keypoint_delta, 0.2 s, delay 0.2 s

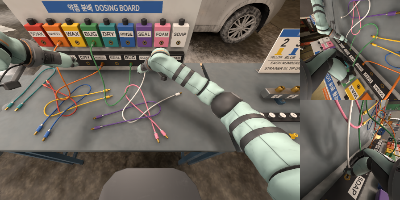R -25 412 510, 15 63 77, -96 26 -3, 7, tips 12 31 105, 15 50 93, 3 51 104. L -301 252 344, -41 60 69, -91 -27 -31, 0, tips 15 -31 91, 15 -47 92, 5 -36 63. Base. Head 0 45. Camera 1328, 0 81 58, 100 0 0

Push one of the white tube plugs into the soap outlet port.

R499494513494513490507509489t499514495i500498499m501493497 L500500500500500500500500500t500500500i500500500m500500500 B500500500
